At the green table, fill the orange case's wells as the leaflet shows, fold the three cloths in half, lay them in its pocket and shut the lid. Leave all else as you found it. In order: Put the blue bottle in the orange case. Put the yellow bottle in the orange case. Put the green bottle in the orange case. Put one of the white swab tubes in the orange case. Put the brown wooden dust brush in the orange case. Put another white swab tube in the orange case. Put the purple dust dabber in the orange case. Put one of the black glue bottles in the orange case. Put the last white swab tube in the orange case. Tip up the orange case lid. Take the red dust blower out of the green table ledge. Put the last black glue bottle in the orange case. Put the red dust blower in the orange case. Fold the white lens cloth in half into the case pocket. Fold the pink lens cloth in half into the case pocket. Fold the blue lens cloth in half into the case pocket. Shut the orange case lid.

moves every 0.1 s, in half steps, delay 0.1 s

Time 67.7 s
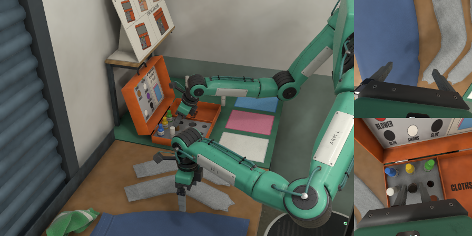C534 R494729590460590514532500595032e609692597 L504720471500600500531500595110e574665410

R512458505
R511470504
R508482504
hold
hold
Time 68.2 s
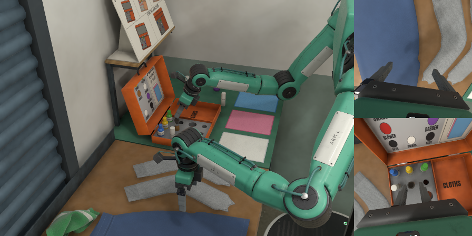C534 R497719592459590514532500595032e609692598 L504720471500600500531500595110e574665410

hold
R504496515
R506496529
R509496545
R511496556500502500500
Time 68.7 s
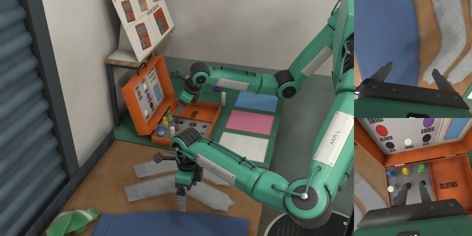C534 R497719596460590514532500595032e609692600 L504720471500600500531500595110e574665410

R514496572
R515496584498502501500
R515494589498504501500
R515494589
R515494589
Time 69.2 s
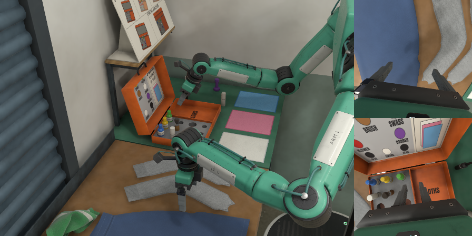C534 R500718617460590514535501594032e612693610 L504720471500600500531500595110e574665410

R517496588501502502500
R515496589501504502500
R515494589500504500500
R516494591
R515496589501502502500
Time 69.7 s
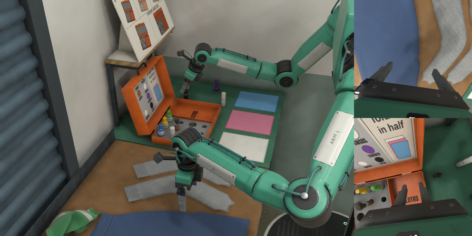C534 R503718642460590515537500593032e615691621 L504720471500600500531500595110e575665410

R517496588501504502500
R517500588
R517504588500502500500
R517506588501502502500
R515506589500504503500
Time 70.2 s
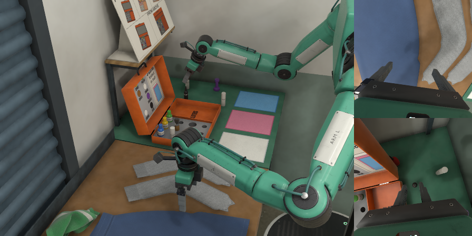C534 R506718666460590517539500592032e617688633 L504720471500600500531500595110e575665410

R515506586
R515508586501502502500
R513512581
R504528564501502502500
R499544545
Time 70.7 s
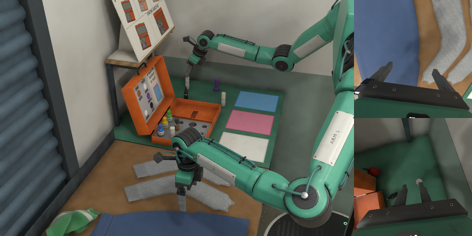C534 R509722689459589518541500591032e617682642 L504720471500600500531500595110e575665410

R497536524
R498524507
R499518498
R500520500
R498518501
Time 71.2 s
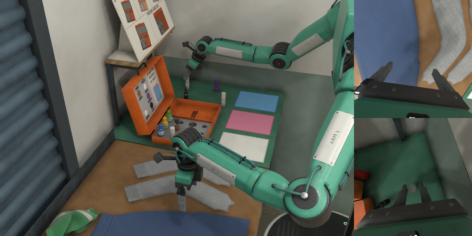C534 R508731694459589518541500591032e615680643 L504720471500600500531500595110e575665410

R500512500
R502506499
hold
hold
R503498500500500500495
hold
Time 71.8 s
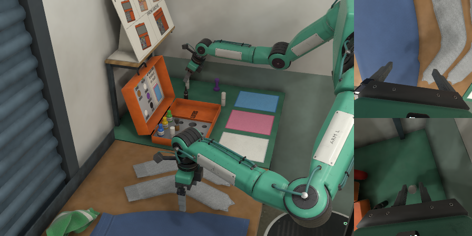C534 R507733694459589518541500591032e614679643 L504720471500600500531500595110e575665410

R503498500500500500495
R503498500500500500495
hold
R503498500500500500495
hold
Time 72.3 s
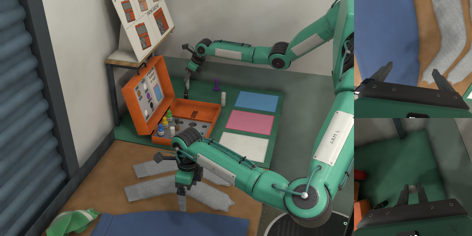C534 R507734694459589518541500591022e614679643 L504720471500600500531500595110e575665410

R503498500500500500495
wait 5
R502498499
hold
hold
R502498499
hold
hold
R504480499
R503460497
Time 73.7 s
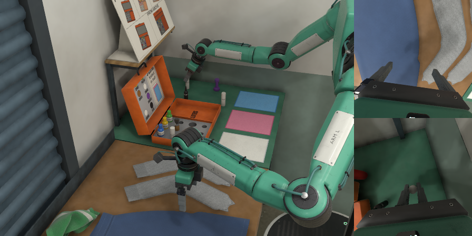C534 R507734694459589518541500591020e614679643 L504720471500600500531500595110e575665410

R508440491
R513428481
R517432470
R518444459
R515464443
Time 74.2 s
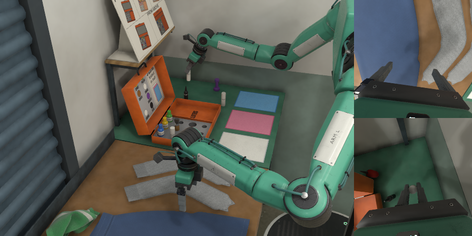C534 R509718690459589519541500591020e617682644 L504720471500600500531500595110e575665410

R510482429500498500500
R508494420500496500500
R509498417498496501500
R510498419498496501500
R507498418500496500500
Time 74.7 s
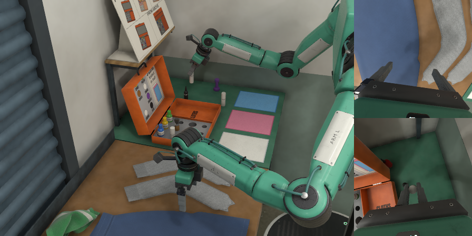C534 R513713671458589518539500592020e623689637 L504720471500600500531500595110e575665410

R503500419
R494500419500498500500
R487502419500496500500
R481500422
R480500423499496498500
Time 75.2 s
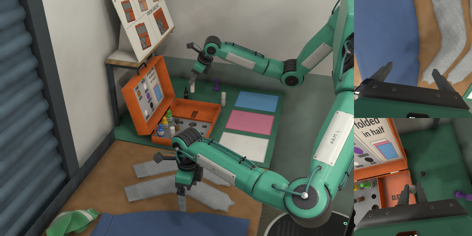C534 R512714648458589517537500593020e623694627 L504720471500600500531500595110e575665410

R478500421
R478500421498498501500e479500468
R478500421498498501500
R480500423500496500500
R478502421
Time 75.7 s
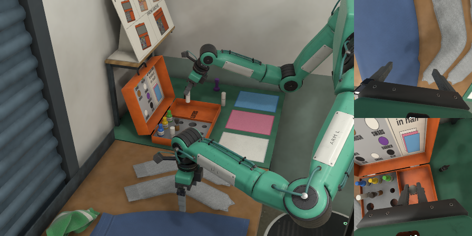C534 R506714626458589515534500594020e618694617 L504720471500600500531500595110e574665410

R478508427498498501500
R477518433
R482530447500498500500
R485536463
R492532481
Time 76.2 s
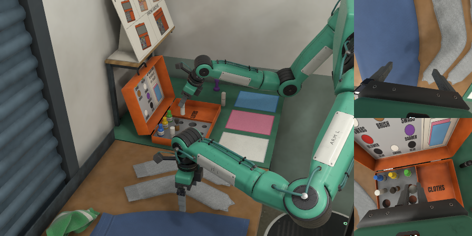C534 R500718606458589514532500595020e613694607 L504720471500600500531500595110e574665410

R498524491
R502514499
hold
hold
hold
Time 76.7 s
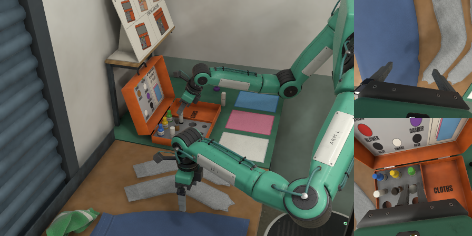C534 R498724603457589514532500595020e613694605 L504720471500600500531500595110e574665410

hold
hold
R503498503
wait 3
R503498503
R503500503
R503502503
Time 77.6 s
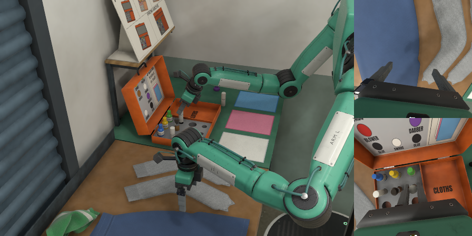C534 R498724604457589514532500595020e613694605 L504720471500600500531500595110e574665410

R503502503
R501504502
R503506500
R503508500
R503508500
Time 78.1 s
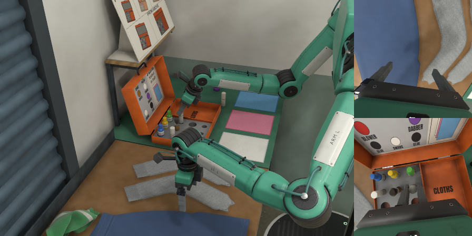C534 R498727604457589514532500595020e613694605 L504720471500600500531500595110e574665410

R503510500
R503510500
R503508500
R501506502
R503506503
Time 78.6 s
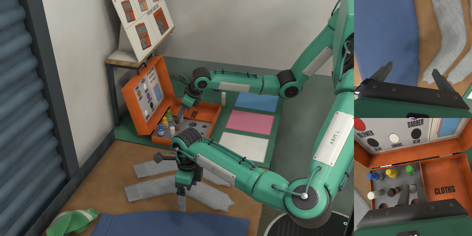C534 R498729604457589514532500595020e614694605 L504720471500600500531500595110e574665410

R504506502
R503506500
R503506500
R501506502
R501506502
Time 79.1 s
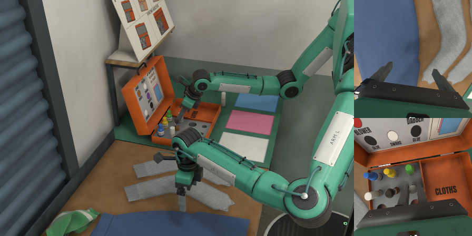C534 R498732604457589514532500595020e614695604 L504720471500600500531500595110e574665410

R503506500
R501498502
R503498503
hold
hold
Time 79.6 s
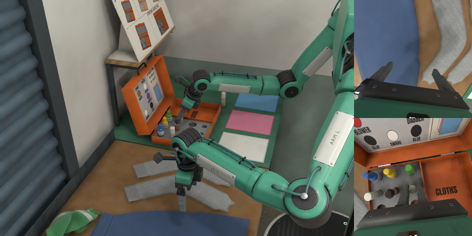C534 R498732604457589514532501595020e614694604 L504720471500600500531500595110e574665410

hold
hold
R503498500500500500510
hold
hold
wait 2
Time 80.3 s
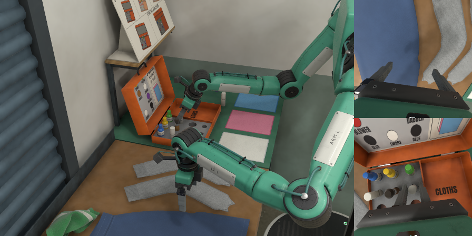C534 R498732604457589514532501595030e614695604 L504720471500600500531500595110e574665410

R503490500
R504482502
R505470503
R507460505
R509460505
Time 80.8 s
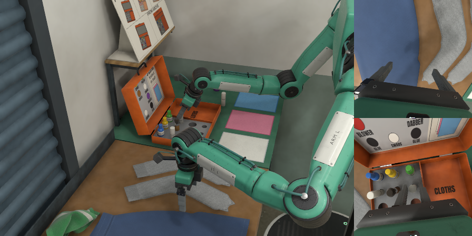C534 R499727604457589514532501595030e614694605 L504720471500600500531500595110e574665410

R514464507
R514474507
R512482505
R508490504
R504494502
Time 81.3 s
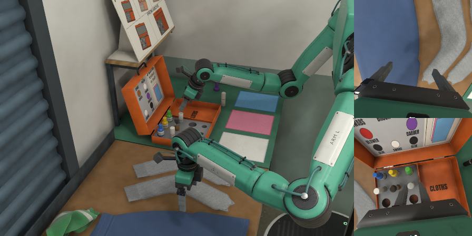C534 R501720606457589514532501595030e615695606 L504720471500600500531500595110e574665410

hold
hold
R509498514500502500500
R516498526500506500500
R525500539500508500500
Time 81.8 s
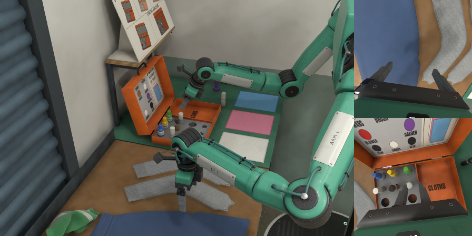C534 R503720608458589515534501594030e616695607 L504720471500600500531500595110e574665410

R531502550500508500500
R540502563500512500500
R546502574500514500503
R547500578500514500500
R547502578500514500500
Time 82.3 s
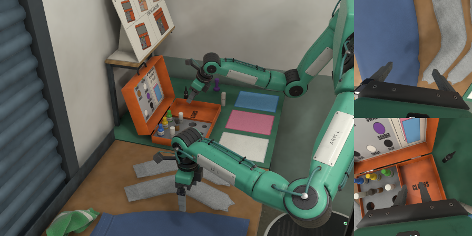C534 R512720624459589519543500590033e623698612 L504720471500600500531500595110e574665410

R547502578500514500500
R549502577499514498500
R549502577499516498500
R549502577502516499500
R548502579502514499500
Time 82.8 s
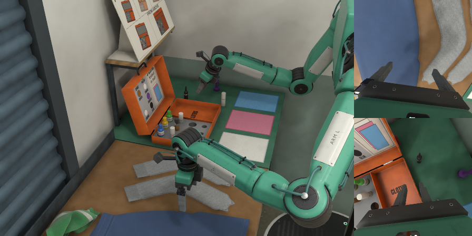C534 R524721645463590524555501583033e632700620 L504720471500600500531500595110e574665410

R547502578500514500503
R549502577500514500500
R547500578500514500500
R547502578499514498500
R549504577499516498500e524492532
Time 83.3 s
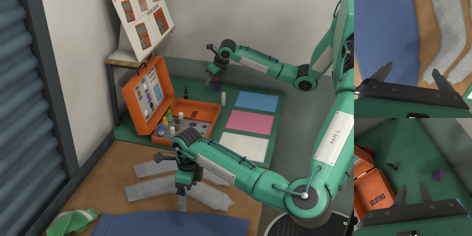C534 R536722667467590528566500575036e640700628 L504720471500600500531500595110e574665410

R549504577500516500500
R543506573500514500500
R532522562502510499500
R516538547502506499500
R506534526
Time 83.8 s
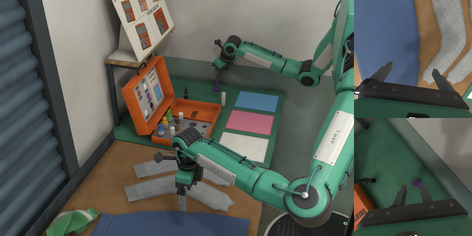C534 R546728687472591532575500566036e646698635 L504720471500600500531500595110e574665410

R501522510
R500518503
R501518502
R501518502
R500512503
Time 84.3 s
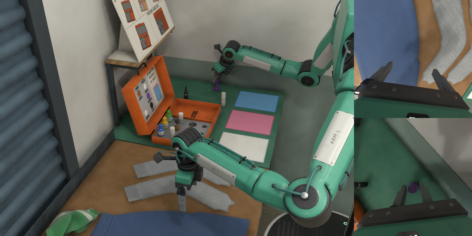C534 R546733689472590532575500566036e646698635 L504720471500600500531500595110e574665410

R500504500
hold
R503498500500502500496
hold
R503498500500500500496
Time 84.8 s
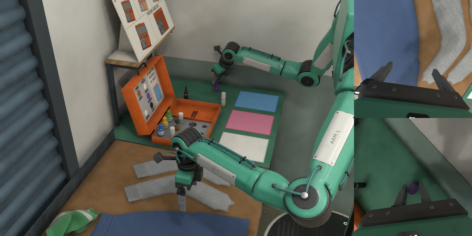C534 R546735689472590532575500566032e646698635 L504720471500600500531500595110e574665410

hold
R503500500500500500496
hold
R500498500498500501496
hold
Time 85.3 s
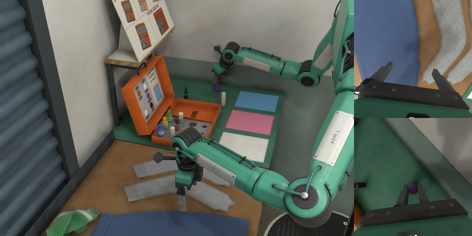C534 R546735689472590532575500566024e646698635 L504720471500600500531500595110e574665410

R503498500500500500496
hold
R503498500500500500505
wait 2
R500480500
R500458497
R496438485
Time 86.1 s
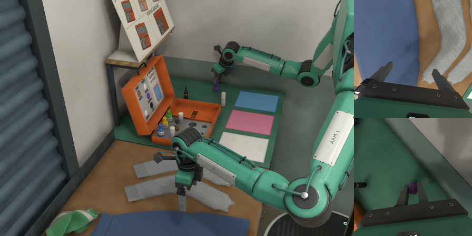C534 R546733689472591532575500566023e646698635 L504720471500600500531500595110e574665410

R491428474
R484436456500496500500
R477454441500490500500
R469474429500486500500
R464490423500482500500
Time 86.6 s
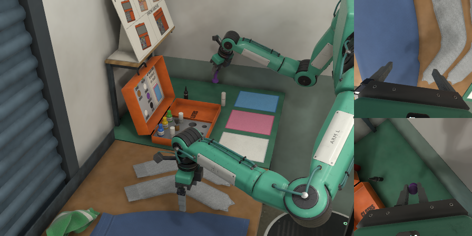C534 R542717679471590531573500569023e642698634 L504720471500600500531500595110e574665410

R462496420500480500500
R462496417498480501500
R465496417498480501500
R465496417498480501500
R466498416500482500500
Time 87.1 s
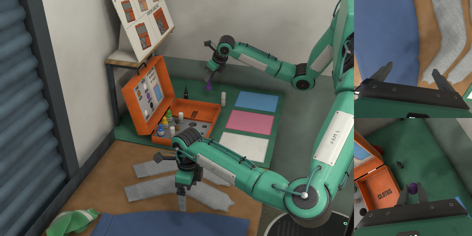C534 R532716657466590525559500580023e637699627 L504720471500600500531500595110e574665410

R469498416500486500500
R472498417500486500500
R473498415498484501500
R472500417498486501500
R472500417500486500500
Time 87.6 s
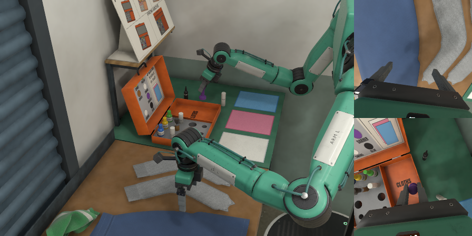C534 R523715633462590520546500589023e631700619 L504720471500600500531500595110e574665410

R473498415500486500500
R475500417498486501500
R473506421498486501500
R471514425500488500500
R475528442
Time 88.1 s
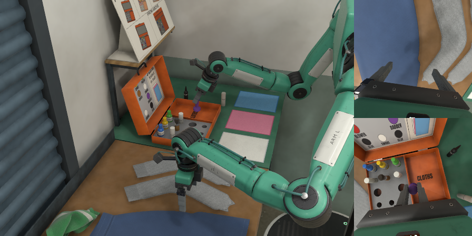C534 R514717608460590514533500594023e624699607 L504720471500600500531500595110e574665410

R482536460
R491536476
R498528491
R502514499
R503502500
